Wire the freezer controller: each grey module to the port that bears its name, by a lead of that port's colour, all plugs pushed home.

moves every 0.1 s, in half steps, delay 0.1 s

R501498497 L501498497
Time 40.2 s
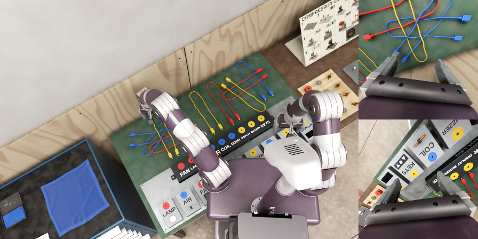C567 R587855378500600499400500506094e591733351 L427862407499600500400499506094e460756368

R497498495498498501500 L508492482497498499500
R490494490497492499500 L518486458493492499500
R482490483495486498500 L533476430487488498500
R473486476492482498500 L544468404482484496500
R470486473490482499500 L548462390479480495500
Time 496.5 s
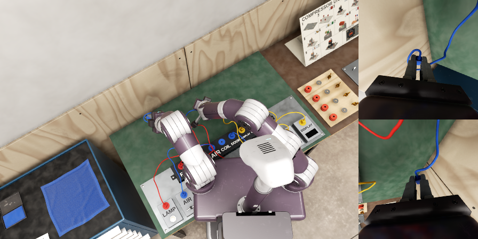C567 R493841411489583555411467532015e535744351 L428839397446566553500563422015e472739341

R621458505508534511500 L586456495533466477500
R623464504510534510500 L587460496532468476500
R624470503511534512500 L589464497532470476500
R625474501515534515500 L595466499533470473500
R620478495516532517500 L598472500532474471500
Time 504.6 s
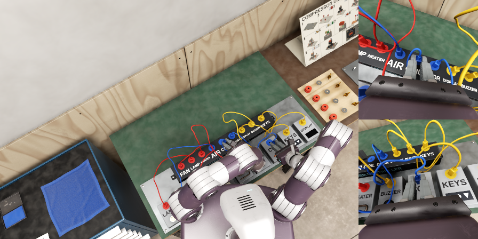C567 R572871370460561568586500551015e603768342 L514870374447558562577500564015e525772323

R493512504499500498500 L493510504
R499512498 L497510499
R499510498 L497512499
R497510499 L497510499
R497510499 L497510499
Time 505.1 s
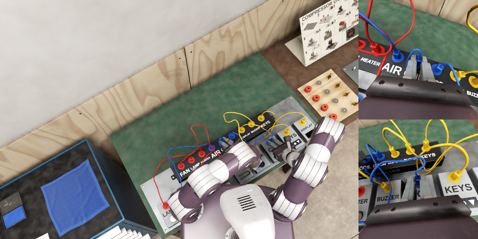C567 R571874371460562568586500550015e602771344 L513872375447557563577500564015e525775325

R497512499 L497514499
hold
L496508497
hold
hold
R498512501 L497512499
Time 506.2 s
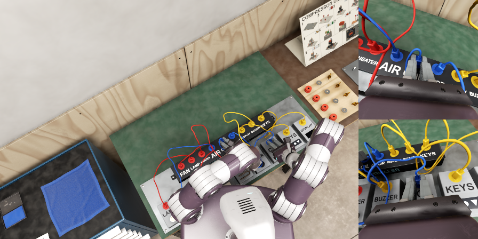C567 R571875371460560569586499550015e603774345 L512875375447556564577499564015e525778325

hold
hold
hold
R499508503 L498508501
R502500499 L500500500
R502498499 L502498499
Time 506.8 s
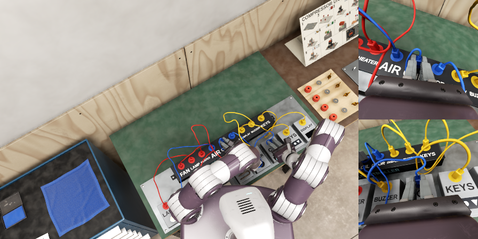C567 R571875371460559570587500550015e603774344 L512875375447556564577499564015e526778325

hold
hold
hold
R500502500
R498508501
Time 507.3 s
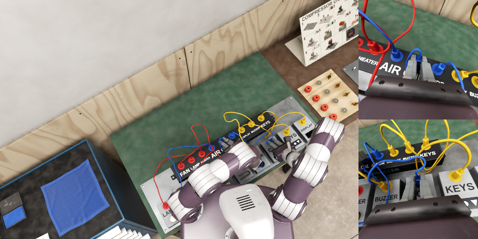C567 R571875371460562568586500550015e603772344 L512875376447557563577500564015e525777325

R496514505
R495518507
R496518505
R496518502
R497518504
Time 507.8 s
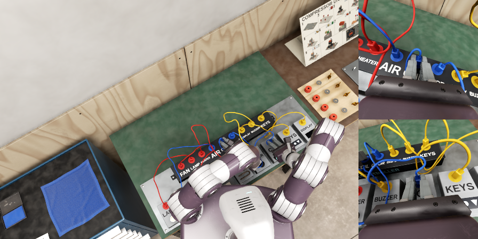C567 R571875371460560569587500550015e603774344 L512875375447557563577500564015e525777325

hold
hold
R499508503
R503498501
R502496499
hold
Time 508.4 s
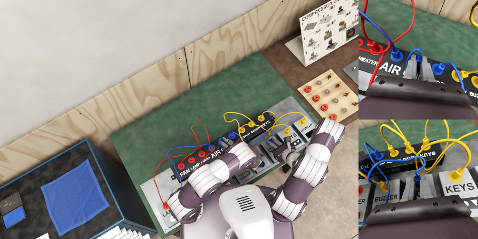C567 R571875371460562568586501551015e603772344 L512875376447557563577500564015e525777325

hold
R500498500
R497500499500500500515
hold
hold
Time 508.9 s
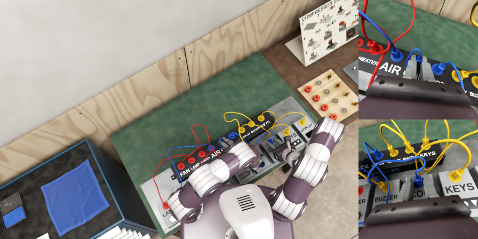C567 R571876371460562568586501551030e603772344 L512875376447557563577501564015e525777325

hold
R500496496
R508486485
R514474472
R522458461500498500500
R525444457500496500504
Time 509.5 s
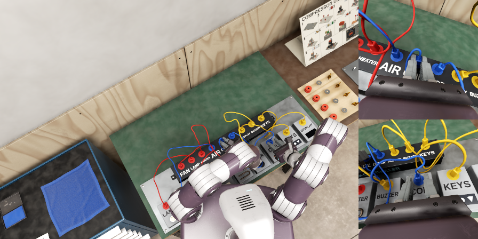C567 R573872368460562568586501550030e607767338 L512875376447557563577501564015e525777325

R513430473503494501500
R498422496503490501500
R478434526504486503500
R460454549505484504500
R449476566505484504500
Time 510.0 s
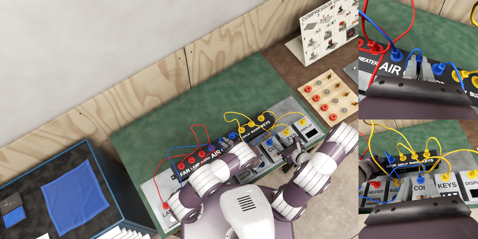C567 R575856365455561566583500556034e605752331 L512875376447557563577500564015e525777325

R446492572505486502500
R447504570504490503500
R452508562
R464508547
R474506528
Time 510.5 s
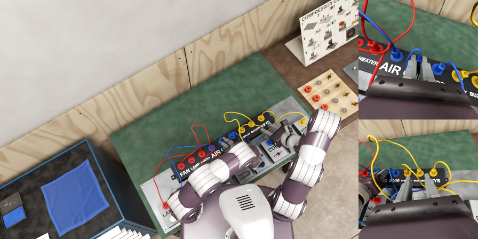C567 R562854383447558562576501565034e592752345 L512875376447557563577501564015e525777325

R485502510
hold
hold
R499500498
hold
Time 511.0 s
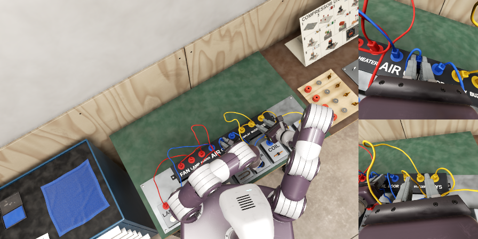C567 R559855387447558562577500564034e589753349 L512875376447557563577501564015e525777325

hold
hold
R492518507
R487538514
R483554518
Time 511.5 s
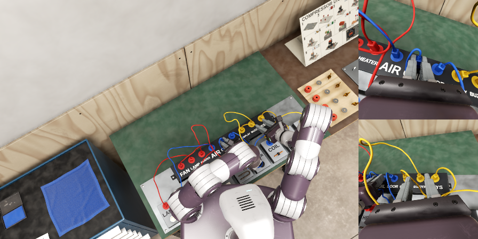C567 R557860389447558562576501564034e588757352 L512875376447557563577501564015e525777325

R479562520
R477562521
R477550524
R477532521
R478518519
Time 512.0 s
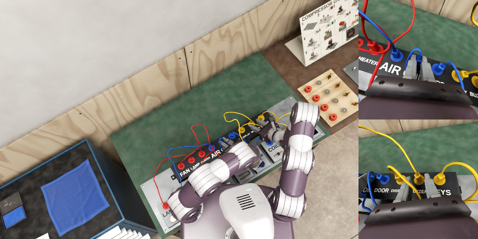C567 R552874395447558562576501565034e583771360 L512875376447557563577501564015e525777325

R486506512
R494500506
hold
hold
R497498499500500500466
hold
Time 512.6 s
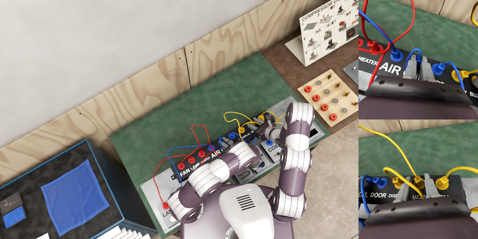C567 R550875397447558562577500564034e581772361 L512875376447557563577501564015e525777325

hold
R498500496
hold
hold
hold
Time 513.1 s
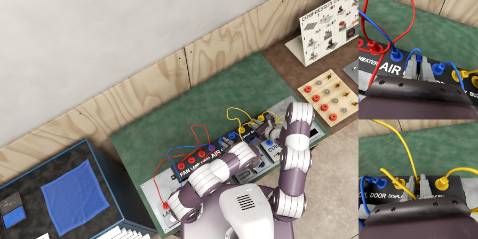C567 R550875397447558563577500564015e581772361 L512875376447557563577501564015e525777325

hold
hold
hold
R497506499
R496510500
R494514501
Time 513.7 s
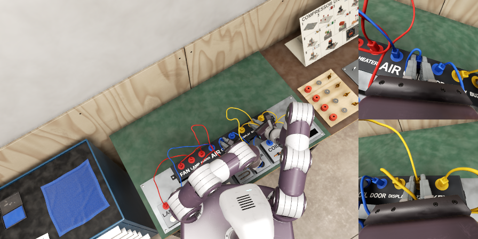C567 R550875397447558563577500564015e581772361 L512875376447557563577500564015e525777325

R493518504
R494518501
R496518500
Re500518513
R494518501
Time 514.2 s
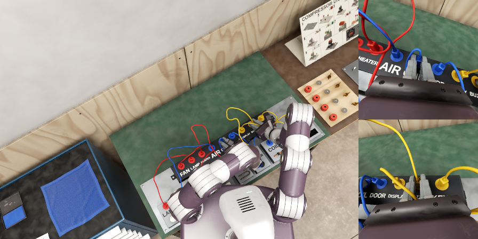C567 R550875397447557563577500564015e582773361 L512875375447557563577500564015e525777325

hold
hold
R496508502
R500500500
R500498500
hold
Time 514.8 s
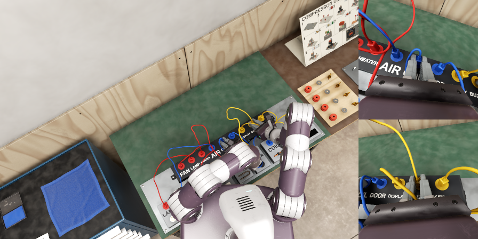C567 R550875397447558562577501564015e581772361 L512875376447557563577500564015e525777325

R499498498
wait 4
R501498497
hold
hold
L499498498
R501498497500500500515 L499500498500498500515
hold
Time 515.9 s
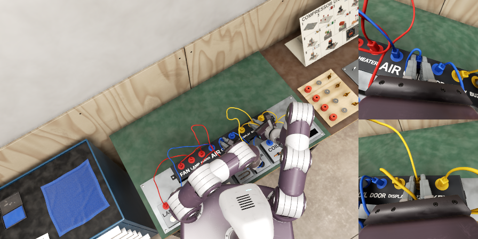C567 R550875397447558562576501564015e581772361 L512875376447557563577500564015e525776325

hold
hold
R498498496 L498498496
R507488487 L503492489
R517478477 L511484483
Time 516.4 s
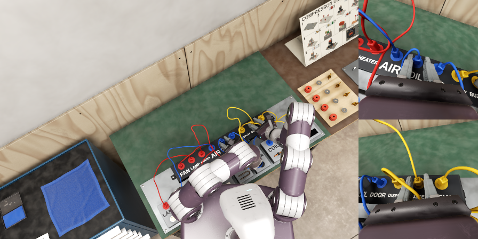C567 R551875397447558562576501564030e582772361 L513875375447557562576501565029e525777325

R529466462 L520476473
R538456452 L525470466
R540452449503502501500 L525462462
R540450449504502503500 L519458464501496502500
R540444449507506505500 L507444467505488504500
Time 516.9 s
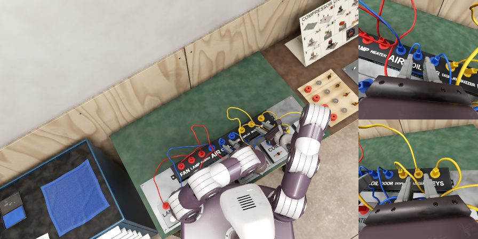C567 R561863385448556564577500563030e594762352 L519866367446557562576500565030e528770317

R542442448512510509540 L493432470507480508500
R547444443516514512540 L477428469508470511500
R549448439517514511540 L464432467510462515540
R553456438517514511532 L454440466512452518540
R551464438515512510500 L452450467513448520540
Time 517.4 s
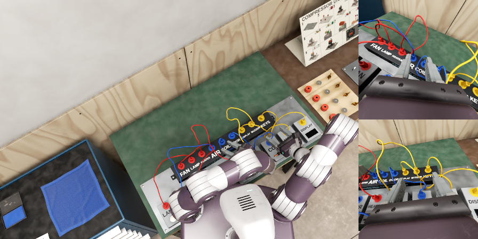C567 R573850372451544575583500555086e608757340 L515850359428548551558501581053e527763314

R541474450511508508500 L460464472512456518526
R525484466507506505500 L472476481509472513500
R509492484 L481488490504484507500
R500496496503500501500 L492496498501494502500
R497498499
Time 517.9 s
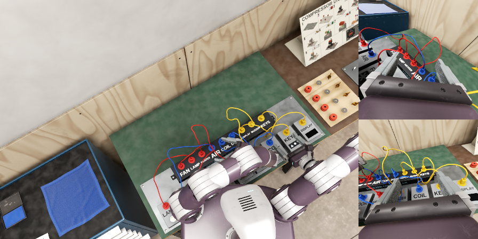C567 R581846363454536581587500550094e622758325 L507843354412536531533500594094e527764318

hold
hold
hold
hold
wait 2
R496500497
